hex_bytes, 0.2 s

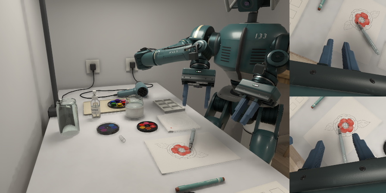R 169 246 660, -20 76 -62, -95 0 30, 60. L 286 265 577, -56 77 -30, -48 -1 87, 20. Base. Camera 379, 0 32 95, 100 0 0

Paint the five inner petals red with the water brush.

done
